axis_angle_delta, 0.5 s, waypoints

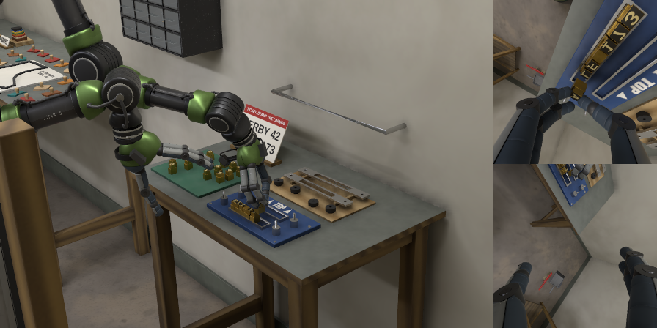R 361 -231 229, 67 -2 -74, 74 -2 67, 126, tips 0 -75 146, 12 74 147, -12 74 147. L 553 -22 72, 15 -37 -92, 57 79 -22, 5, tips 0 13 145, 12 -13 147, -12 -7 145. Base. Camera 348 -1615 888, 10 91 -41, 99 -13 -4

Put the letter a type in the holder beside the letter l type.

right position: 0.0 0.0 0.0; index: 0.0 0.0 0.0; middle: 0.0 0.0 0.0
left position: -0.1 -0.1 -0.9; rotation: 0.67 -0.23 -0.70 1.5; gripper: 0.0; thumb: 0.0 -0.4 -0.2; index: 0.0 0.6 -0.2; middle: 0.0 0.0 0.0
base: 0.0 0.0 0.0
